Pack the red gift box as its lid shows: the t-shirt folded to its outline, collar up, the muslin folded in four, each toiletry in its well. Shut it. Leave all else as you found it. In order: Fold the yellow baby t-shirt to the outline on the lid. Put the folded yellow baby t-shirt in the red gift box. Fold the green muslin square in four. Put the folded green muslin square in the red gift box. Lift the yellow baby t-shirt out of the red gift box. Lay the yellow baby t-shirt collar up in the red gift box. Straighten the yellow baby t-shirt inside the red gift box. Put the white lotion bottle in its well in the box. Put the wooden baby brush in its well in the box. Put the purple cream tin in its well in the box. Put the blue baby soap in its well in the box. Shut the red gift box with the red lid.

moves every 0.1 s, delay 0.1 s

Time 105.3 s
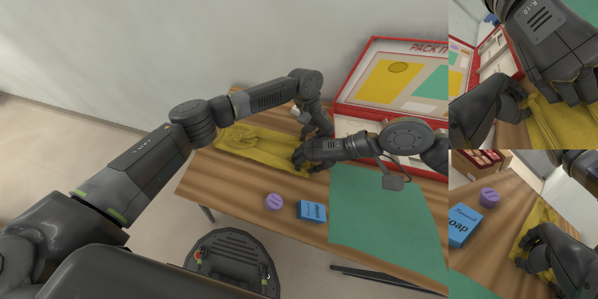C556 R561611301497600501405497533021t515529624i521565625m504565625r487565622l473567609e632559234 L572611327495600502406495532021t515471625i521435626m504435625r488434622l472432609e479568311

R499502499t500501500i500498500m500499500r500499500l500499500 Lt501500500i500501500m499501501r500502500l500502500
Rt500505499i500499500r500495500l500495500 Lt500497500i500502500m500500501r500503500l500503500
R499502499t501512497i500496499m500497499 L497503500t500492498i499504499m501501500r500506500l500506500
Rt501515496i500494499m500496499l500496500 Lt501487497i500507498m501502499r500506500l500506500
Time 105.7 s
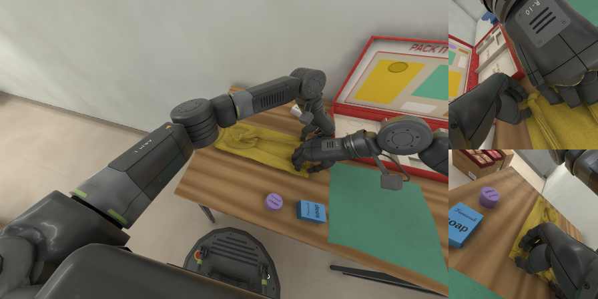C556 R561612301498600501405498533015t515534624i521564625m504563625r487561622l473563609e632558235 L572612327494600502406494532017t515470624i521437625m504436625r488438622l472435609e481567310

R498502500t502516495i499492498m500495498r500498500 Lt501486496i500507498m500503499
Rt501512496i499493498m500496499r500498500l500498500 L497502500t501487496i500507498m500503499
R499502499t501506498r500498500l500498500 Lt501491497r500501500l500501500
Rt501503499i500496499r500498500l500498500 L498502500t501496499i499503499r500501500l500501500
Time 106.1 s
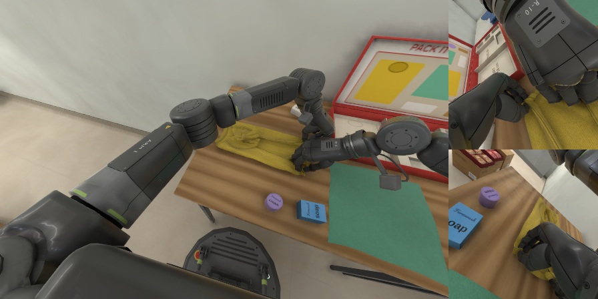C556 R560612301498600501405498533002t516543621i520560624m504560624r487559622l473561609e632558235 L571612327494600502406493532003t516459622i521442624m504440624r488442622l472440609e480567310

R499502499t500499500i500498500m500499500l500498500 Lt500499500i500502500m500500501
R499503500t500497501i500499500r500499500 Lt500501501i500501500r500501500l500501500
Rt500495502i500500501m500500501 L498503500t500502501m500499501r500501500l500501500
Rt500495502i500501501m500501501r500499500 Lt500503501r500502500l500502500
Rt500499501i500500501m500500501 Lt500502501m500499501
Rt500501500i500499500m500499500r500499500l500499500 Lt500501500
R499502499t500504499i500498500r500499500 L497503500t500497499i500502499m500501500
Rt501507498i500496499m500498499r500499500 Lt501491497i500506499m500502500
R499503500t501511496i500494498m500497499r500499500l500499500 Lt502484494i499510497m500504499
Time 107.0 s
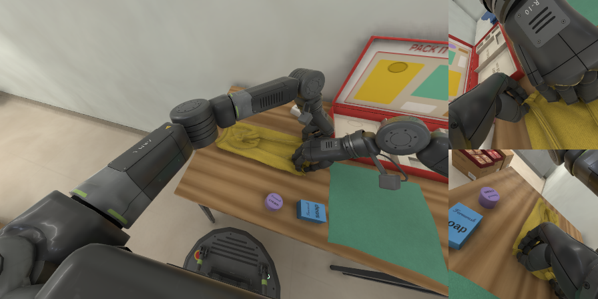C556 R560612301498600501405498533004t515540623i521559625m504558625r487556622l473558609e632559235 L571612328494600502406494532003t515460622i521442624m504441624r488445622l472443609e480567310

Rt502515494i500492497m500495498r500499500 L497503500t503478490i499513495m500505498
R498502499t502519492i500489496m501494498r500499500l500499500 Lt503478490i499514495m500506498r500501500l500501500
Rt503523489i499487495m501493497 L497503501t503478489i499514494
Rr500499500 Lt503478489i499515494l500502500
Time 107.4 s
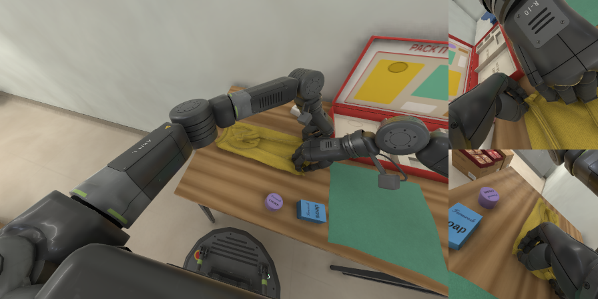C556 R560612301498600501405498533000t516542622i521558624m504557624r487555622l472557609e632559235 L571612328494600502406494532000t515458622i521443625m504443624r488445622l472443609e480567310

R498503500t503523488i499486495l500499500 L496503501t503477489m501506498r500502500
Rm500493497r500499500 Li500516494
R498502500t503523488
Rt503524488m500492497r500499500l500499500 Lt503477489l500501500
